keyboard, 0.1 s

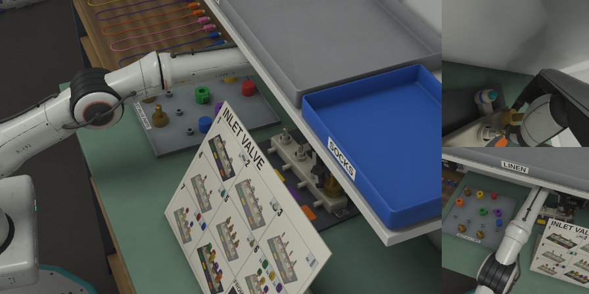R 210 1064 1040, -18 90 -39, 88 -2 -47, 17, tips 21 39 177, 22 91 178, 9 64 89, -14 61 79, -31 59 72. Base. Camera 1130, -2 68 74, 100 3 0

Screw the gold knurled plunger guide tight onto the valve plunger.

> k2 q4 j1 thumb -1 -3 0 index 0 2 0
